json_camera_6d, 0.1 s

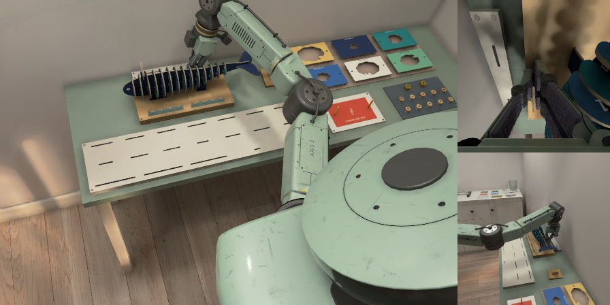R -111 -241 1242, -33 61 72, 32 79 -53, 2. Base. Camera 971, 9 -52 -85
{"arm": {"position": [-0.111, -0.241, 1.242], "rotation": [0.890, -0.059, 0.451, 0.319, 0.789, -0.525], "gripper": 0.002}, "base": [0.000, 0.000, 0.000]}

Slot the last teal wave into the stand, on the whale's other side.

{"arm": {"position": [-0.112, -0.241, 1.243], "rotation": [0.894, -0.063, 0.443, 0.319, 0.785, -0.531], "gripper": 0.017}, "base": [0.000, 0.000, 0.000]}
